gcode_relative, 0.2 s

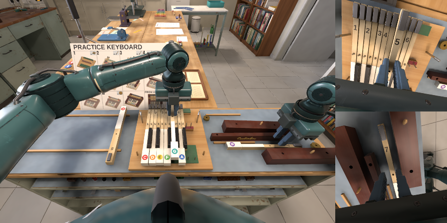R 396 -392 70, 0 0 -100, -100 0 0, 21. L 484 -17 115, 4 0 -100, 1 -100 0, 11. Base. Head 0 45. Camera 111 0 487, 71 0 -70, 0 -100 0

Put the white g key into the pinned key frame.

T2 G91 G1 X1.0 Y-2.5 Z-6.4 A0.2 B-0.3 C-0.3 S0.3
